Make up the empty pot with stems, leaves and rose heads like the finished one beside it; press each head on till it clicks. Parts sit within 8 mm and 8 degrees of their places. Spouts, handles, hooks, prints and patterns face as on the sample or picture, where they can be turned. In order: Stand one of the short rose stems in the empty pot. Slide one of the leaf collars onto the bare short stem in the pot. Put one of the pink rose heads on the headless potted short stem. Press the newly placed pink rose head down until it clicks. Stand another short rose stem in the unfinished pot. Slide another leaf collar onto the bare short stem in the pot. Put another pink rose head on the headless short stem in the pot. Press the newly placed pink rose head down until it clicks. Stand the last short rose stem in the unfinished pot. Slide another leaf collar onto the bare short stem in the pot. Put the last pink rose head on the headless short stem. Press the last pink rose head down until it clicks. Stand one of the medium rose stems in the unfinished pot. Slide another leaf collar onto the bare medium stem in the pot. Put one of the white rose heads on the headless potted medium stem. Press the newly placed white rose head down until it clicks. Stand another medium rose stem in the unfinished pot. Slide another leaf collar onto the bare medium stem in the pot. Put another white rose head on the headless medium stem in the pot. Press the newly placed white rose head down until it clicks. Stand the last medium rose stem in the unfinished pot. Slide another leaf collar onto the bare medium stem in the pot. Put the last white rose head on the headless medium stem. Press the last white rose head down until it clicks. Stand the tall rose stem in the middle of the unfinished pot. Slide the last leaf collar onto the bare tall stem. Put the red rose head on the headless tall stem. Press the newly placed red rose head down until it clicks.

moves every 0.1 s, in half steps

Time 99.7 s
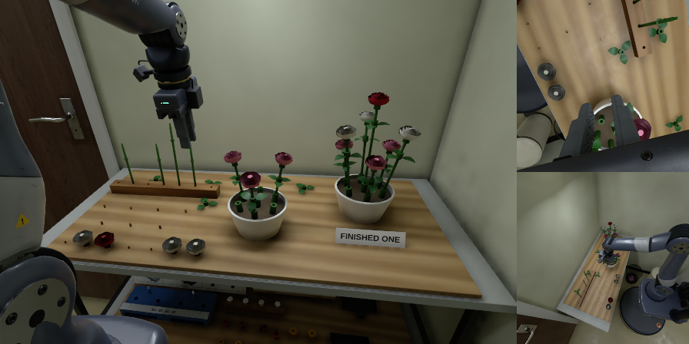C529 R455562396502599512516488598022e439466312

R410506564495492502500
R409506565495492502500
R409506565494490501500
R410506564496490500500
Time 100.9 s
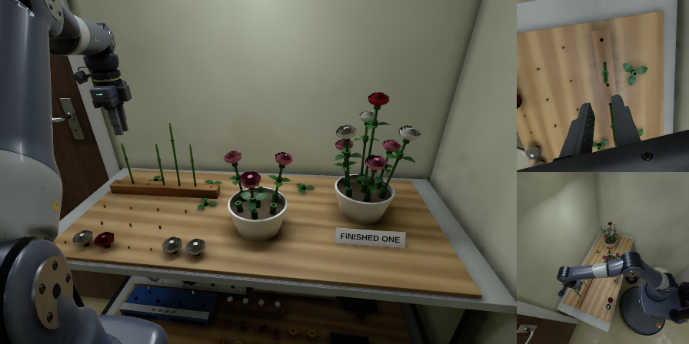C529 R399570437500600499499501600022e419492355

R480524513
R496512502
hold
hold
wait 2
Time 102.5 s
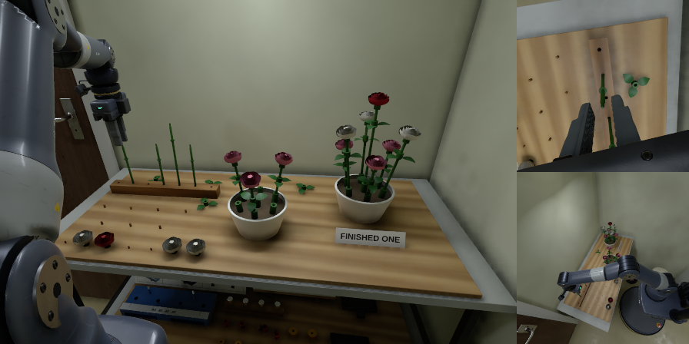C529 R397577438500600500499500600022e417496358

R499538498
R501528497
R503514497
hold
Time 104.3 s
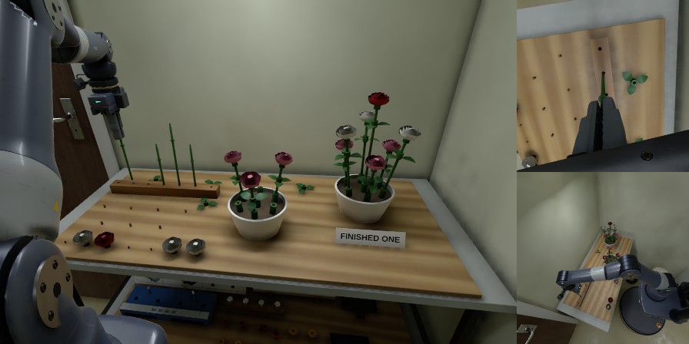C529 R397571438500600500499500600005e418494356

R548422485498500501500
R573438478496500502500
R587456474495500502500
R599468471494500501500
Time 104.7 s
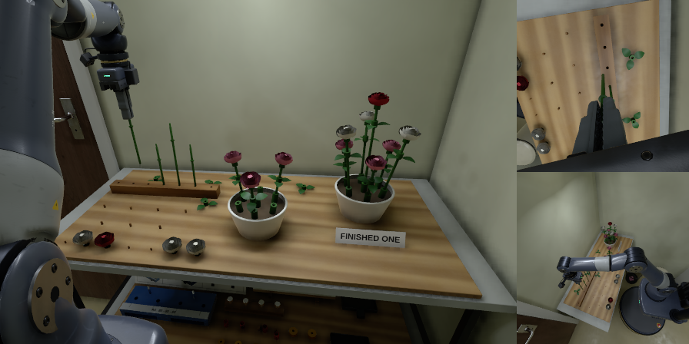C529 R411557434499600498499502600005e425487351

R601476470
R601484470496500500500
R601488472494500501500
R603490471494500501500
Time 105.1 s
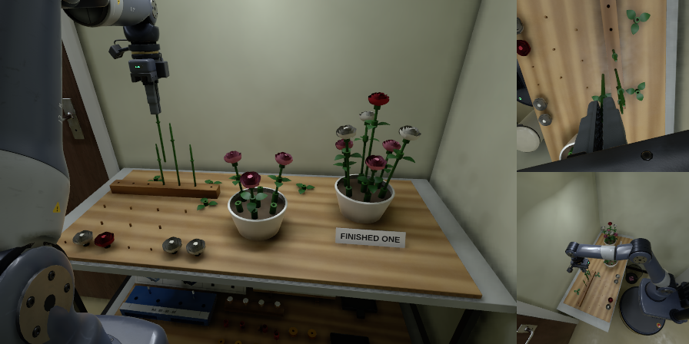C529 R433554428498600494499506600005e434483347

R601492470496500500500
R601492470496500500500
R601492470494500501500
R601492472494500501500
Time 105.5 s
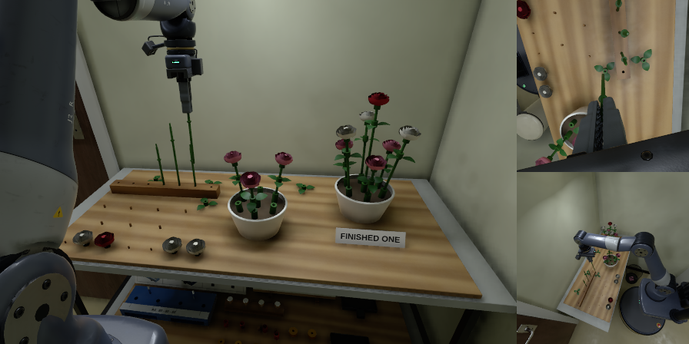C529 R452552422498600490499510600005e443482344

R601494472496500500500
R602494469496500500500
R601494470496500500500
R601498470494500501500
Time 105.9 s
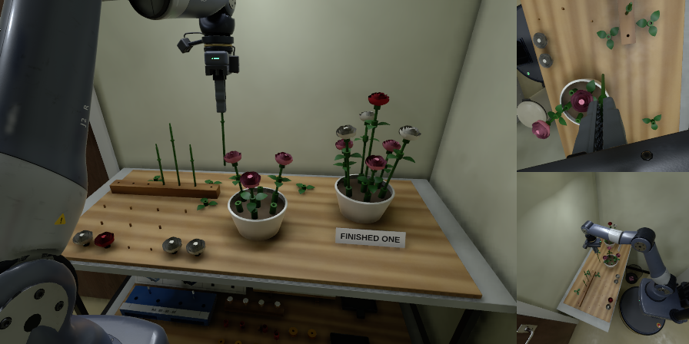C529 R477551415497599486499514599005e452483343

R598502469
R586508472497500499500
R571512477497500499500
R544518485
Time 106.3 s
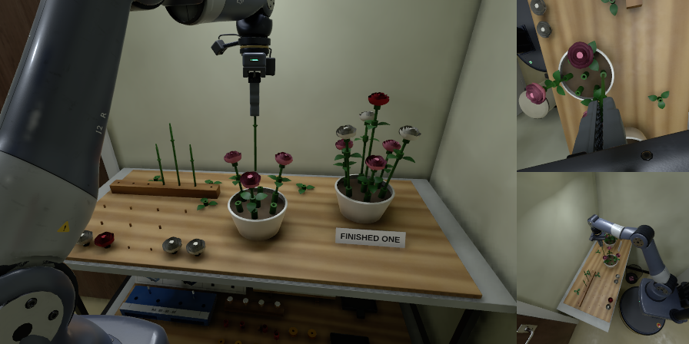C529 R496553410496599483499517599005e460485344

R519520489
R504512494
hold
hold
hold
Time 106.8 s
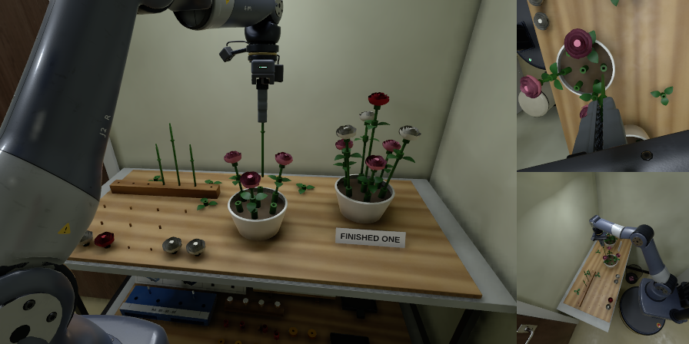C529 R499556409497598483499517598005e462486344

hold
R497498499
hold
R497498499
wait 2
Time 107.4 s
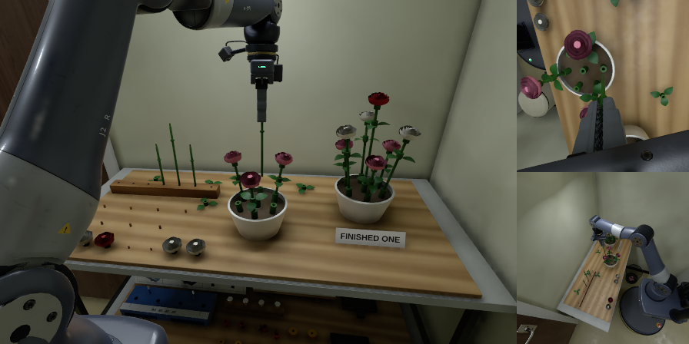C529 R498555409497598483499517599005e461486344

hold
R495516498
R489530496
R491534495
R498528495
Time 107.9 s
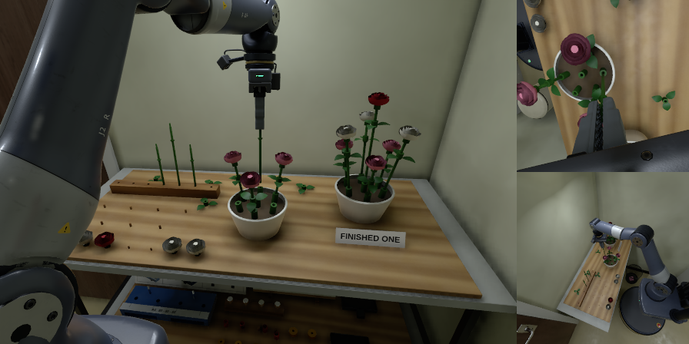C529 R497561408497598483499517598005e461486344

R500522496
R500514496
R498506496
hold
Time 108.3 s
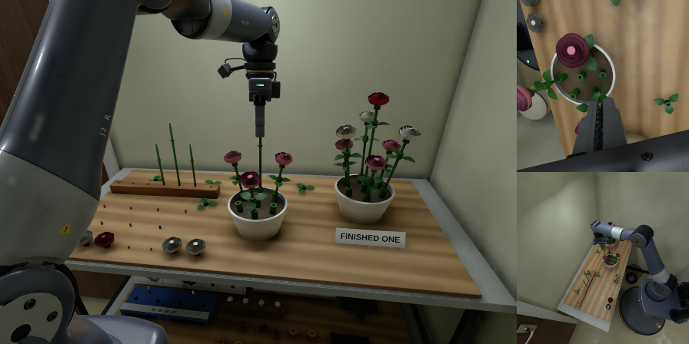C529 R497564408497598483499517599005e461486344

hold
hold
R500512496
R499524494
R499524494501500502500
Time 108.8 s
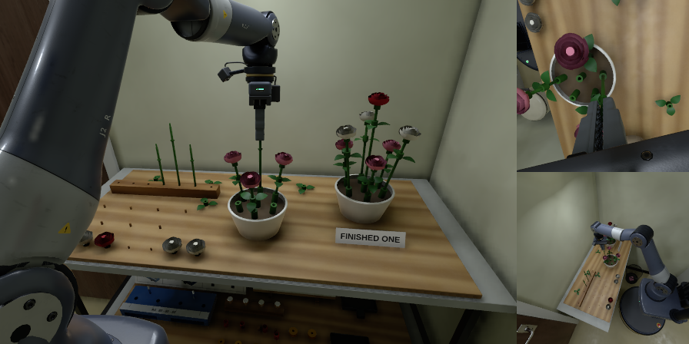C529 R497567407497598483499517598005e461486344

R500516496
R500508496
R499504498500500500517
hold
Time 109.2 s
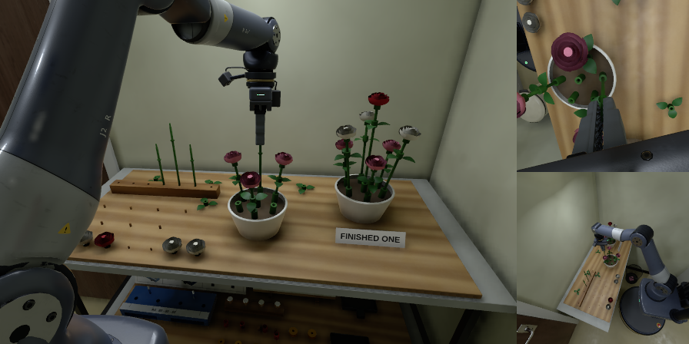C529 R497569407496598483499517599009e462486344

hold
hold
R501496497
hold
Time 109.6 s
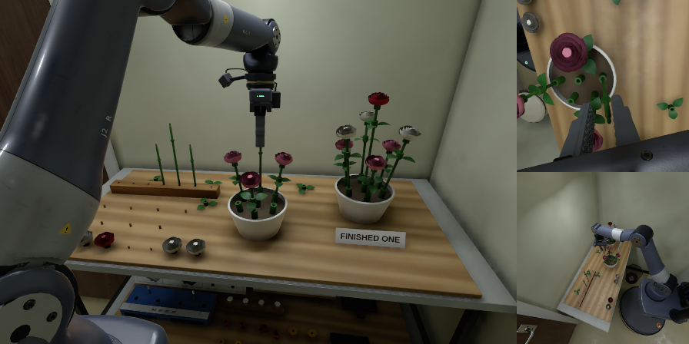C529 R497569407496598483499517599022e462486344

hold
hold
R498480501
R500458504
R501444508
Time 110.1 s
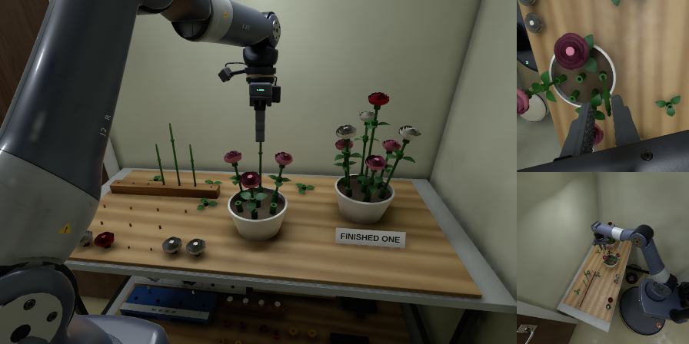C529 R497566407496598483499517599022e461486344

R508444512
R521470521502498499500
R536506532504494500503
R550544539506490499500
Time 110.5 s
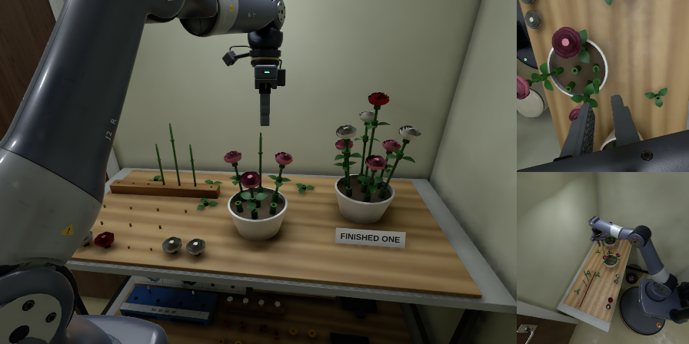C529 R501559413496599485497515599022e464489347

R559568544509488500500
R559578544509488500500
R558582542511486500500
R557584540510486498500
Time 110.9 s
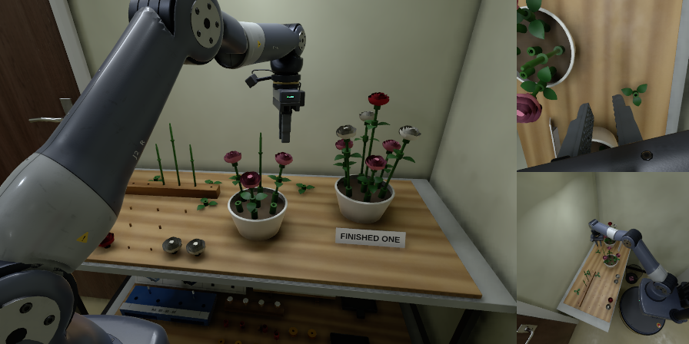C529 R514575422497599490488509599025e472503355

R555586539510486498500
R551590536510486498500
R548590533510486498500
R538586527510488498500
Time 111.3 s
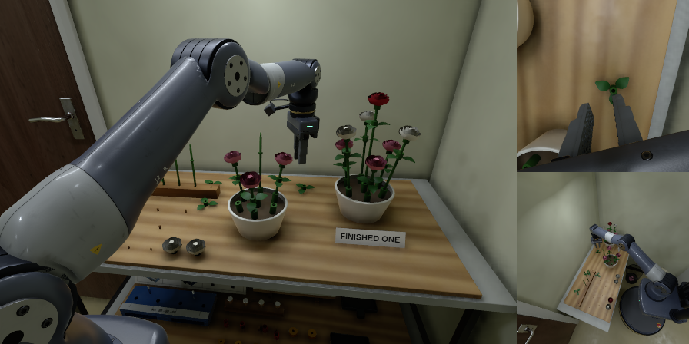C529 R525595430499600497477503597025e480521362

R526578519508492499500
R513556510
R505536502502498499500
R500514500
